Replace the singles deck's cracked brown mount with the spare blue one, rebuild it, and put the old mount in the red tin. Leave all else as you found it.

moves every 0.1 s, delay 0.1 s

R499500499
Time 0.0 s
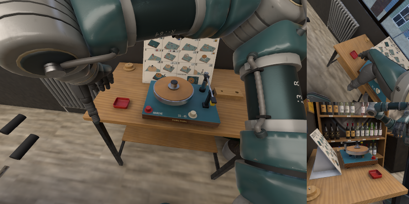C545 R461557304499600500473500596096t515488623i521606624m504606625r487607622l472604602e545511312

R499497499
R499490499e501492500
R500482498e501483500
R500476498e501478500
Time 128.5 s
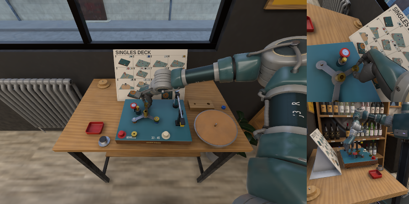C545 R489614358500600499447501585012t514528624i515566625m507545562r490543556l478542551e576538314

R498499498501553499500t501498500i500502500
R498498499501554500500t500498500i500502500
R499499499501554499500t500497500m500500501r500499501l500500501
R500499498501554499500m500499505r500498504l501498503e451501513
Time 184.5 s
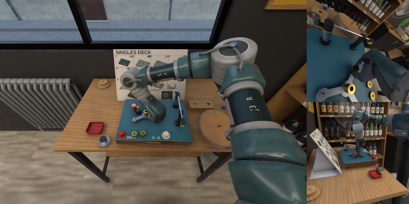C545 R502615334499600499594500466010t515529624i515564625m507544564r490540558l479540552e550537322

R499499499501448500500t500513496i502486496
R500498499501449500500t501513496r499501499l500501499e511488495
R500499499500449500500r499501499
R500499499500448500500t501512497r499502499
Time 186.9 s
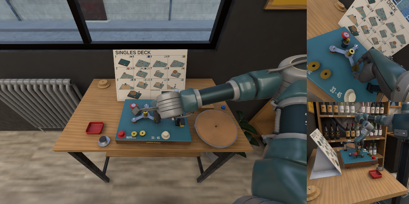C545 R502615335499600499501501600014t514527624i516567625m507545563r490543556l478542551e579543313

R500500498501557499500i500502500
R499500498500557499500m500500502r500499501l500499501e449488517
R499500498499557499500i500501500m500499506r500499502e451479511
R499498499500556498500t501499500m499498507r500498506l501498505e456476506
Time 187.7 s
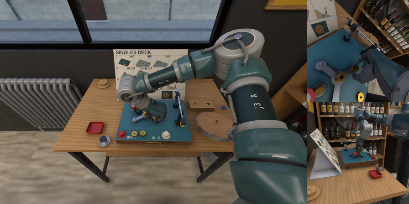C545 R502615334500600500599500489018t515524624i515570625m506543573r490541561l479539557e549537322

R499500499500556500500r500499503l500500502e507509501
R500500499500556500500
R499500500500556500500
R499500500501556500500r500501501
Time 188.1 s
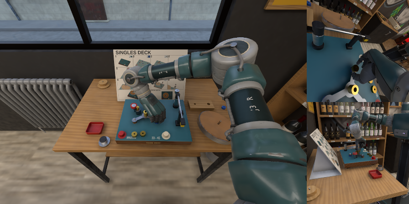C545 R502615334500600500559500419018t515524624i515570625m506544574r490539565l478539560e554541322

R500500499501556500500r500501501
R500500499501555500500r500501501
R500500499500552501500
R499499499500533501500
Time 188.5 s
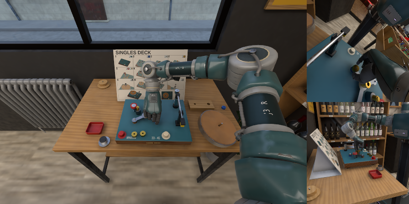C545 R501615335501600500482500402018t515524624i515570625m506544574r490540566l478539560e569543318

hold
hold
hold
hold
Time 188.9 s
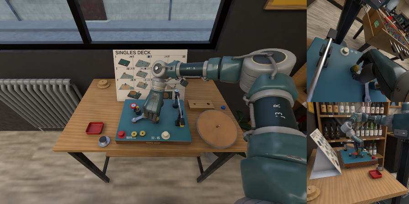C545 R501615335500600499463500407018t515524624i515570625m506544574r490540566l478539560e571543317

Rt500502500i500498500
Rt500504500i500495500
hold
Rt500503500i500495500
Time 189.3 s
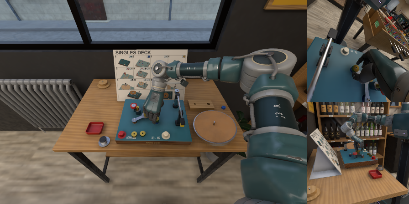C545 R501615335500600500463500407014t515526624i515568625m506544574r490540566l478539560e571544317

Rt500503500i500496500
Rt500499500i500499500
Rt500505499i501494498m500500499r500500499l501500499
Rt501510497i502489496m500500497r500500497l501500497
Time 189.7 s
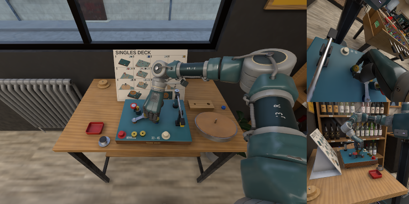C545 R501615335500600500463500407012t515527624i515565626m506544574r490540566l478539560e571543317

R500500499500497500500t501514496i502487496
R500499499500479500500m500500497r500500497l501500497
R499499499500460500500m500500497r500500497l501500498
R499499498500450500500i502487496m500500497l500500498
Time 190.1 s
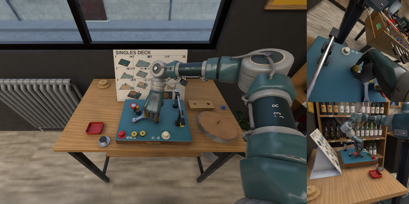C545 R501615335499600500483500401010t515529624i516564625m506544570r490540562l479539556e565544320

R499499498500448500500t501512497m500500497r500500497l500500498
R500499498500448499500e471494506
R500498499501448499500m500500497r500501497l500501498
R500498499500448499500
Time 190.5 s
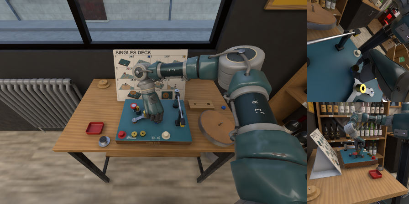C545 R502615334499600500556500417010t515529624i516564625m506544567r490540559l479540554e553542323

R500498499500448500500m500500497l500501498e482480499
R500498499500448500500
R500498499500448500500m500501498r499501499l500501499e496481496
R500499499500448500500
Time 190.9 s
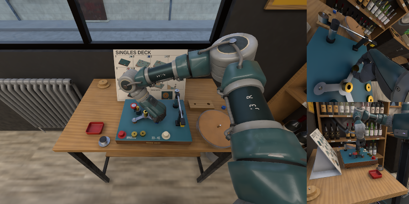C545 R502615334499600500598500479010t515529624i516564625m506544564r490541557l478541552e549535322

R500498499500449500500
R500498499500449500500r500502499l500501499
R500499499500448500500
R499499499500448500500
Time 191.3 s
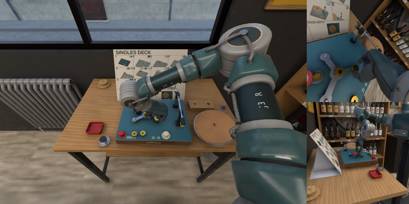C545 R502615334500600499585501553010t515529624i516564625m506545563r490543556l478542551e556530319

R499499499500449500500
R499499499500449500500
R499499499500448501500e557517481
R499499499500448501500e562525476
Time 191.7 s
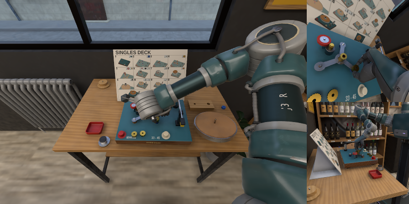C545 R502615335500600499525501597010t515529624i516564625m506545563r490543556l478542551e574532313

R499499499500448501500e559528471
R499499499500450501500
R499500499500453501500
R499499499501468501500
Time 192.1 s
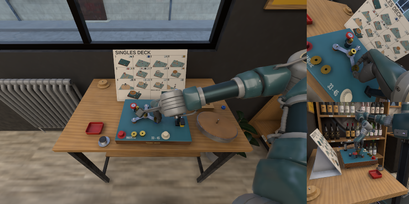C545 R502615335501600500452501588010t515529624i516564625m506545563r490543556l478542551e593539302

hold
hold
hold
Rt502511497i501488496
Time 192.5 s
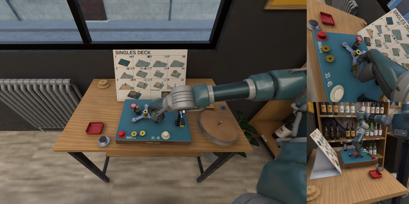C545 R502615335500600501436499577010t515529624i516564625m506545563r490543556l478542551e595540301

R499499499499505500500t501505499i501494499e500506501
R499499498499512500500t500499500i501500500e500512503
R499500498500529500500i500501500e491518512
R500500498500546499500t501499500i500502500
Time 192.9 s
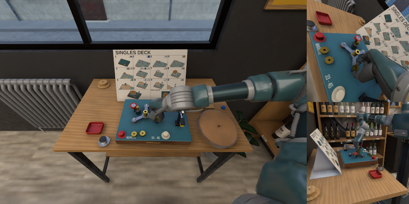C545 R502615335500600499446500584012t515528624i516565625m506545563r490543556l478542551e593544303

R499500498500555499500t501498500i500501500
R499499499501557499500t500497500i500501500e450497533
R499499499501557499500i500502500e445493530
R499499498501557499500m500500501e446493524
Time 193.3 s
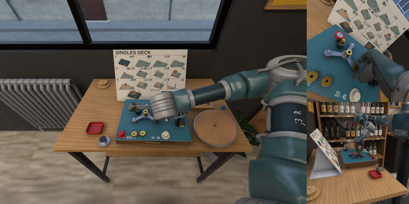C545 R502615335499600499522501597015t515526624i516568625m506545563r490543556l478542551e574543316

R499500498500556498500t500499500m500499505r500500503l500499501e446482517
R500500499500556498500t500499500m500498507r500498506l500498503e450476511
R499498499500557499500i499501500m500499507r500499504l501498506e457477506
R499499499500557499500m500500506r500498505l501499503e469489504
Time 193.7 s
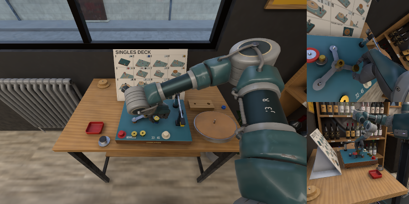C545 R502615334499600500587501550016t515525624i516569625m506543569r490542560l478541553e554536321

R500499499500557499500m500500502r500499504l501498503e477494502
R500499500500557499500m500500502r500498503l501499503
R499499500500556500500m500500502r500500502l501499503
R498500499500556500500r500500502e504510502
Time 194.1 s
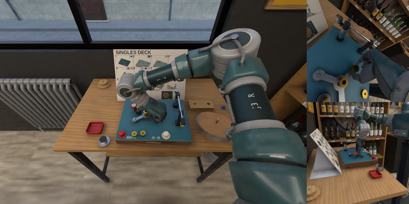C545 R502614334500600500595500469017t515524624i515570625m506543573r490540564l479539558e549536322

R499500499500556500500l500500501
R499499500500556500500
R500500500500555500500l500500501
R500500499501555500500
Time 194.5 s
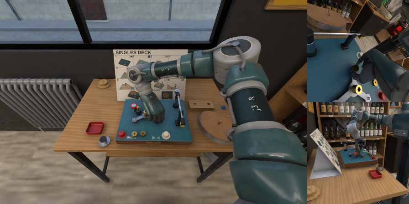C545 R502615335500600500541500409017t515524624i515570625m506543574r490540566l479539559e556540322

R500500499501556500500
R500500499501552501500
R500499499500533501500
R499499499
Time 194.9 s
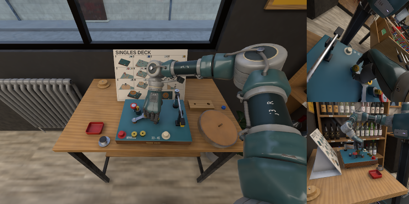C545 R501615335500600500467500406017t515524624i515570625m506543574r490540566l479539560e570541317

R498500499501502500500
hold
hold
hold
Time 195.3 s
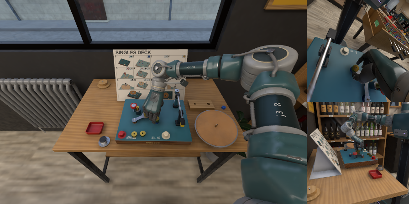C545 R501615335500600500462500407017t515524624i515570625m506543574r490540566l479539560e571541317

hold
Ri500498500
Rt500504501i500494500
hold
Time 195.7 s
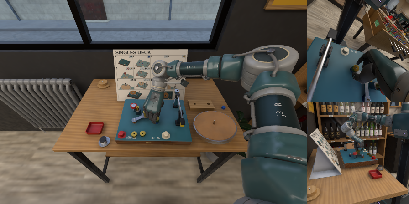C545 R501615335500600500463500407017t515524624i515569626m506543574r490540566l479539560e571541317

Rt500504500i500495500
Ri500497499
Rt500507498i501492498m500500499r500500498l500501499
Rt501513496i502487496m500500497r500500497l501500497
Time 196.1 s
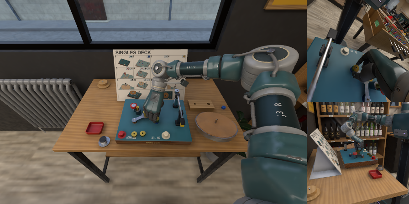C545 R501615335500600500463500407011t515528624i515565625m506543574r490540566l479539560e571541317

Rt501514496i502486496l501500497
R499499499500499500500i502486495m500500497r500500497l501500497
R499499499500485500500i502486496m500500497r500500497l501500497
R500499499500464500500m500500497r500500497
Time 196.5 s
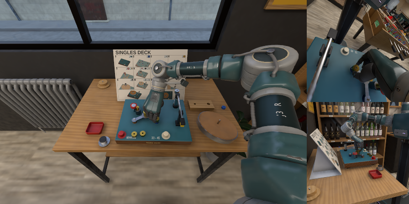C545 R501615335500600500465500406009t515529624i515564625m507543570r490540562l479539556e569542318

R499499499500452500500m500500497r500500497l500500498
R499499498500448500500
R500499498500448500500m500500497r500501497l500501498e469495507
R500498498500448499500
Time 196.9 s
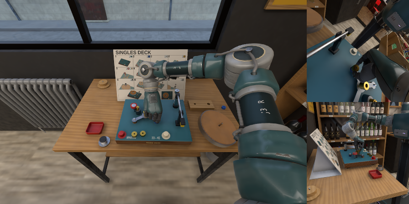C545 R502615334499600500534500406009t516529624i515564625m507543567r490540559l479539553e556541322

R500498499500448499500m500500497
R500498499500448499500m500501498r499501499l500501499
R500498499500448500500e490488499
R500498499500448500500
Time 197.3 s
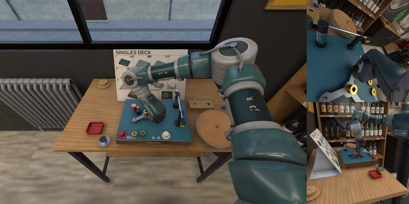C545 R502615334500600500590500456010t515529624i515564625m507544564r490541557l479541552e549537322

R500499499500449500500m500501499r500501499l500501499
R500499499500449500500
R500498499500448500500
R500498499501448500500e520487492
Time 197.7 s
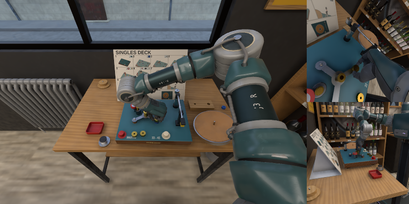C545 R502615334500600499595501530010t515529624i515564625m507545563r490542556l478542551e553533321

R500499499501449500500
R499499499500449500500
R499499500499448500500
R499499499500448500500e553508482
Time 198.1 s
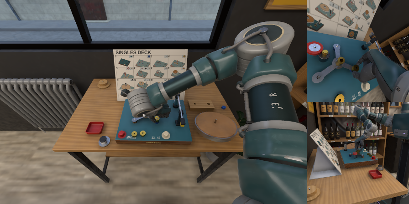C545 R502615335500600500548500588010t515529624i515564625m507545563r490542556l478542551e567530316

R499499499500448501500e560522477
R499499499500448501500e559525472
R499499499500449501500
R499500499500451500500
